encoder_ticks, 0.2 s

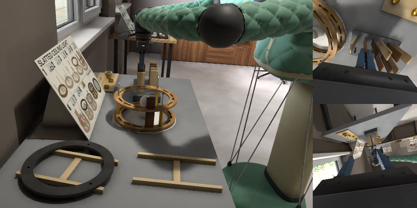R joints 52 81 -63 94 -30 66 90, 702 -524 973, 15 89 -42, -99 17 1, 66. L joints 85 32 -94 104 84 -85 -108, 742 29 909, 0 0 -100, -1 -100 0, 4. Torso joints 666. Camera 791 1214 1259, -10 -91 -41, -99 8 8
2643,2970,1334,3116,1712,2802,3073,66,3015,2409,983,3228,3005,1084,818,4,666

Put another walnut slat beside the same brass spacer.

2640,2969,1333,3114,1712,2801,3069,66,3041,2411,1007,3236,3037,1052,819,0,670
